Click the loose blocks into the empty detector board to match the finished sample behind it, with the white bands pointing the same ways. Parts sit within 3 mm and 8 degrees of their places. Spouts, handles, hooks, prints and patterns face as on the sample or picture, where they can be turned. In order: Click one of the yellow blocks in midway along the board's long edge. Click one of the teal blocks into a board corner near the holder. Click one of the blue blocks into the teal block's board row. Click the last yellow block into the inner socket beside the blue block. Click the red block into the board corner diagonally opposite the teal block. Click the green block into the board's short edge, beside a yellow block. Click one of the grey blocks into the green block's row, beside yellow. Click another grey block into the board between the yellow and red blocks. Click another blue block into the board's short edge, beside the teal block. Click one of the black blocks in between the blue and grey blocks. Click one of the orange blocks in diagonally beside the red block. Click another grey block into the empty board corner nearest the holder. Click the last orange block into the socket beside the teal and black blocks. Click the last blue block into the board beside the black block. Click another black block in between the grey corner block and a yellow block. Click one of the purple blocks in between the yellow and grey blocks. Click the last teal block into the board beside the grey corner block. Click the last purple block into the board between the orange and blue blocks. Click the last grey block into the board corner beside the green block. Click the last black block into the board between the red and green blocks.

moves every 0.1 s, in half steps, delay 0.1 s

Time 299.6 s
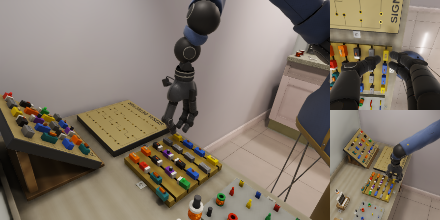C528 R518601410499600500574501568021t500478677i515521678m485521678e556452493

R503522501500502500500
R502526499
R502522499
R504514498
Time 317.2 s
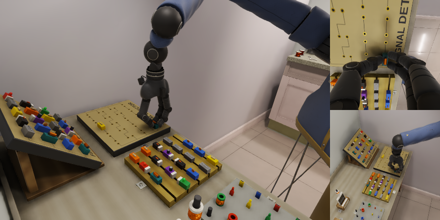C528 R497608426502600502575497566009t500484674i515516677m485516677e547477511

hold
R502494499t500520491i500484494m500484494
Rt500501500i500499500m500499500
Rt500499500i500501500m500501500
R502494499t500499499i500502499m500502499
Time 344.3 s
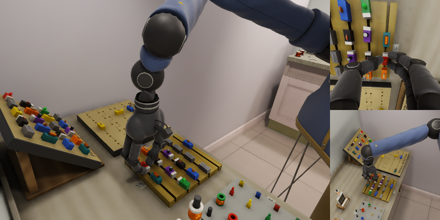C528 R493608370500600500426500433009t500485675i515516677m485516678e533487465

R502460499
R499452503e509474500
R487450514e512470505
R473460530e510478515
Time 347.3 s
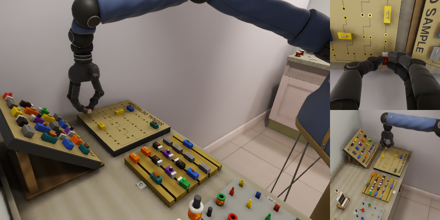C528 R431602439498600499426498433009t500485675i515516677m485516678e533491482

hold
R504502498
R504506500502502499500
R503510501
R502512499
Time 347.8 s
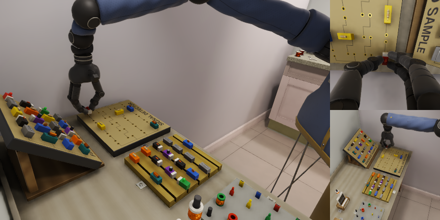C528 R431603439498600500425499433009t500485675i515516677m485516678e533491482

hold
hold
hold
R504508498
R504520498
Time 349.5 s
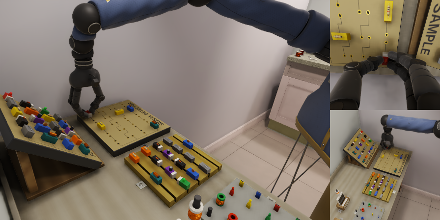C528 R431607439498600500425498433009t500485675i515516677m485516677e533494482

R504494498
hold
R504492498
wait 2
R504494498t500520491i500484494m500483494
Rt500499500i500499500m500499500
Rt500499500i500501500m500501500
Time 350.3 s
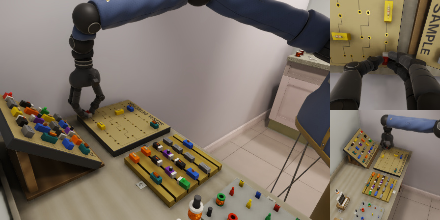C528 R431607439498600500425498433010t500484675i515517677m485517678e533493482

R504492498t500498499i500502499m500502499
R504486498t500499499i500502499m500502499
R504478498
R504468498t500498500m500502500
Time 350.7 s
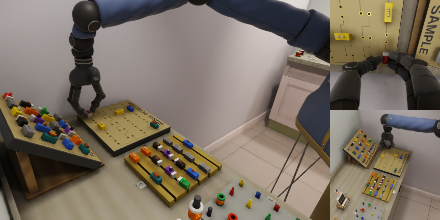C528 R431605439498600500425499433015t500482675i515519677m485519678e533492482

R506464495t500497501i500501501
R518468482
R535480467500498500500t500497502i500501501
R556490447t500498501e507484510
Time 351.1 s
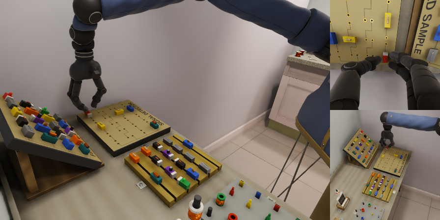C528 R434599437498600500425498433019t500479676i515521678m485521678e534488483

R574496430500498500500e508482512
R587496420e505486511
R590498416499496498500e503492505
R590498416e501494497
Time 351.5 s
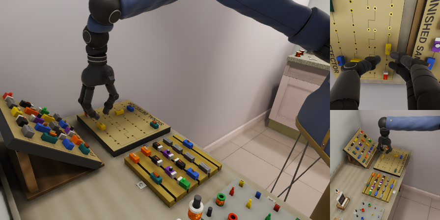C528 R450598422498600500427498432021t500478677i515521678m485521678e537483487

R590498416501496497500e500496491
R590498416e499496485
R590498416499496498500e497498481
R590498413e496500475
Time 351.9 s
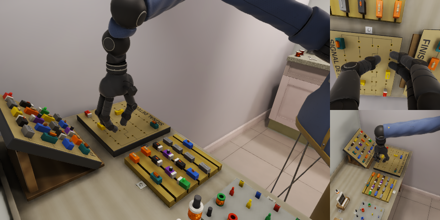C528 R469598404498600500428499430021t500478677i515521678m485521678e538480486

R589498414498498496500e493502470
R590500416500496496500e493502465
R588498417e493502461
R590498416499496498500e493502456
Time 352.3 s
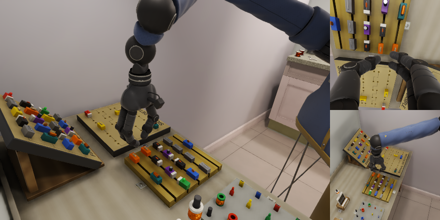C528 R488598386499600500430500428021t500478677i515521678m485521678e537479480

R588498417
R589500414499496498500
R586504418
R577506427502498499500e494506445
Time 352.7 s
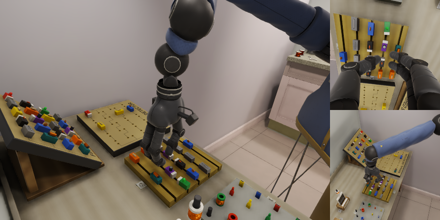C528 R508599368499600500432500426021t500478677i515521678m485521678e536479470

R566508437e496506448
R543508458499498498500e497508468
R525508478e495512487
R510502493
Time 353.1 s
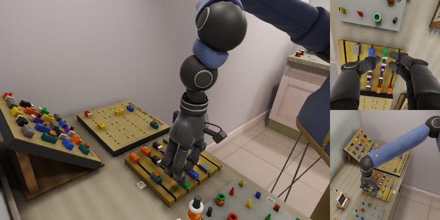C528 R520601357500600501433500426021t500478677i515521678m485521678e536479459

hold
hold
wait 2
R499500498
hold
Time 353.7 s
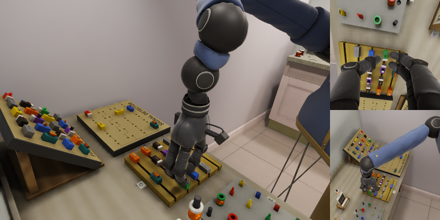C528 R520601357500600500433500426021t500478677i515521678m485521678e535480459

hold
hold
R502506499
R502514499
R501522497
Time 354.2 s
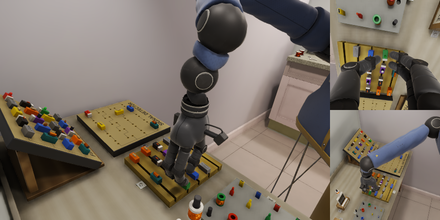C528 R520602357500600500433500426021t500478677i515521678m485521678e535481459

R501526497
R502522499
R502514499
R502506499
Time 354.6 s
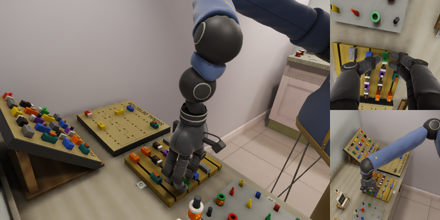C528 R520607357500600500433501426021t500478677i515521678m485521678e534484458

hold
hold
hold
Rt500505500i500495500m500496500
hold
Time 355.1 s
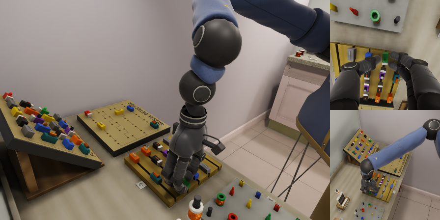C528 R520608357500600500433500426021t500478677i515521678m485521678e534485458

Rt500505500i500495500m500496500
Rt500501500i500498500m500496500
Rt500508497i500494498m500495498
R502498499t500523489i500482492m500483493
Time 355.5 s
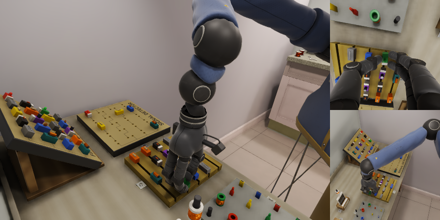C528 R520608357500600500433500426014t500481677i515518679m485517678e534485458

Rt500536479i500471486m500473487
Rt500538477i500468484m500470485
R502492499t500537477m500469484
R502480499i500468483
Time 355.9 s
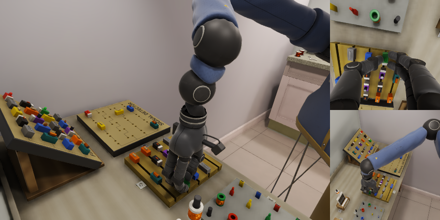C528 R520608357500600500433500426009t500485675i515516678m485516677e534485458

R502466499
R502454499e512470501
R496450506500498500500
R488454520500492500500
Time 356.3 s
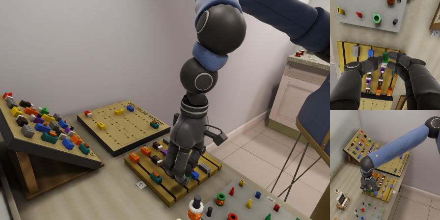C528 R520601357500600500433500426009t500485675i515516678m485516677e535481459

R471468544502484499500
R454484568500474500500
R443494586500466500500e510486567
R437496595500460500500e514484567
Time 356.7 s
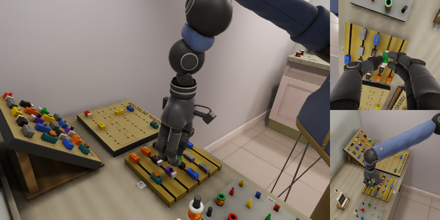C528 R512595369500600500445500416009t500485675i515516678m485516677e537476468

R435496596500458500500e514488567
R435498596500460500500e513490561
R434496595500460500500e514490554
R435498596500458500500e515492551
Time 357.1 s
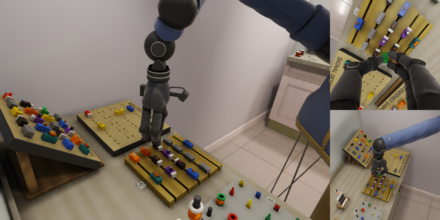C528 R497595390501600500473500404009t500485675i515516678m485516677e541472482

R435498596501458502500e515492546
R436496598501458502500e514492540
R435496596501460502500e513492534
R435496596501460502500
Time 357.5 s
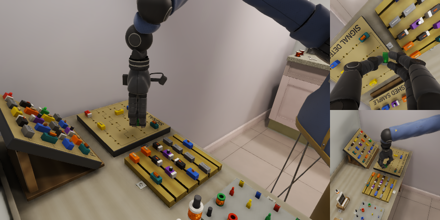C528 R482595411501600499505499400009t500485675i515516678m485516677e544469493

R437496595501458502500
R435496596501458502500e503512528
R435498596500460500500e498526530
R433498597501460502500e491542536
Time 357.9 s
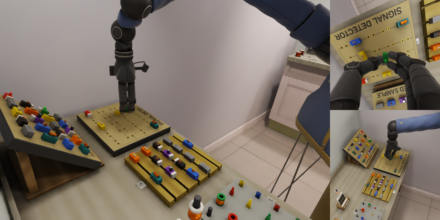C528 R467595433501600499535499406009t500485675i515516678m485516677e547469500

R437500593501460502500e490536525
R444506587501460502500e492524511
R454514568501466502500e488536511
R471524544501478502500t500536479e485544510
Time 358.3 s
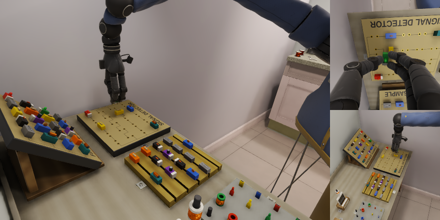C528 R454596453501600499561498421009t500485675i515516678m485516677e546475506

R485528523503488501500e486536503
R496524506e490524498
R501514497
R503504496501500502500
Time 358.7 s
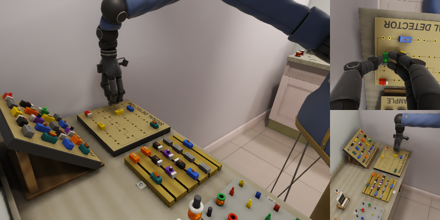C528 R450602457501600499567499426009t500485675i515516678m485516677e544481508

hold
hold
hold
R502500499496498497500
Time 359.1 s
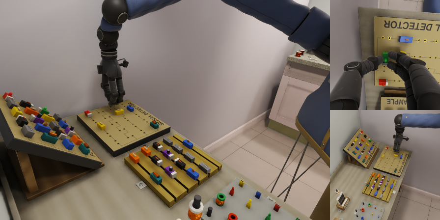C528 R450603457501600499567499426009t500485675i515516678m485516677e544482508

R502504499495496496500
R500510500
R502512499
R502508499
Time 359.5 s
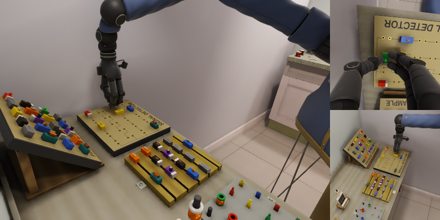C528 R450605457503600497568496427009t500485675i515516678m485516677e543483508

R502500499
hold
hold
R502508499
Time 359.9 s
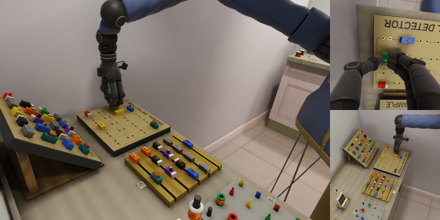C528 R450605457503600497568496427009t500485675i515516678m485516677e543484508

R502518499
R502522499
R504522498
R504528500t500537477i500468484m500470485
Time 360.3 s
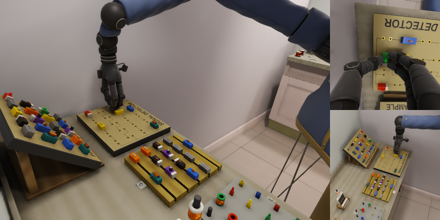C528 R450607457502600497568496427009t500485675i515516677m485516677e542485509

R504532500e488536504
R504532500e488542508
R504530500e490536507
R504518500
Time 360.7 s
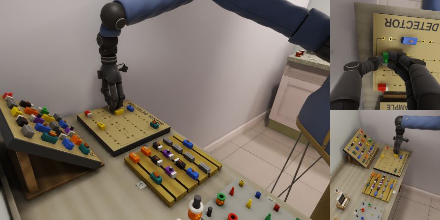C528 R450608458502600497568496427009t500486674i515517677m485517677e542488510

R504506498
R503498496
R503494496500498500500
R503492496
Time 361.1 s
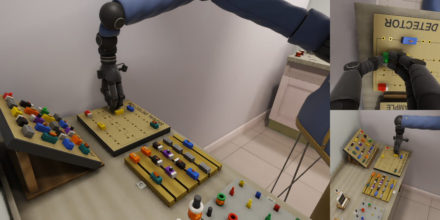C528 R450608458503600497568496427009t500486675i515517677m485517677e542489510

hold
hold
R501494497t500520491i500483494m500484494
R501496497t500501500i500499500m500499500
Rt500499500i500501500m500501500
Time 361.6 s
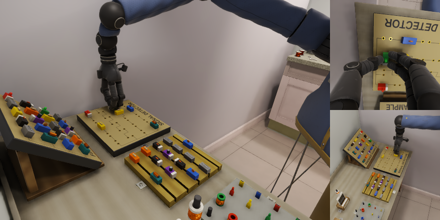C528 R450607458503600497569496427010t500485675i515517678m485517677e542488510

R502494499t500498499i500502499m500502499
R502486499t500499499
R503476496
R503466496
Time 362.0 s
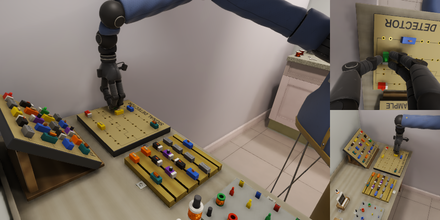C528 R450606457503600497569496428015t500482675i515520677m485519677e542488510

R506462495t500498501i500501501m500501501
R519470484500492500500t500496501
R535480468500480500500t500496501m500501501
R556488447501462502500t500497501i500501500m500501501
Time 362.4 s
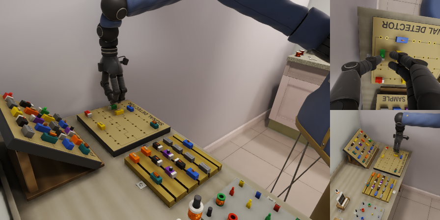C528 R453599455503600497572496431018t500480676i515520678m485520678e544484510

R574494429499446503500e512470496
R582496420499438503500
R586496418499436503500
R588498417501436502500
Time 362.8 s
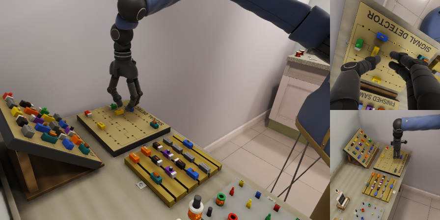C528 R469599440501600498594498465021t500478676i515521678m485521678e547477511

R588500417500436500500
R587498415498434501500e503472471
R586498418498434501500
R588500417500434500500
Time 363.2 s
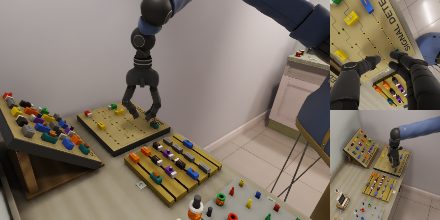C528 R488599423500600499599500514021t500478676i515521678m485521678e549470506

R587502420500436500500
R577504427500440500500
R565508438500446500500e497484459
R542508458500464500500
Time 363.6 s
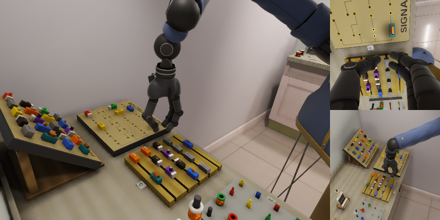C528 R505600406500600500582500558021t500478676i515521678m485521678e548464497

R521504480500482500500
R507500492
hold
R504498498
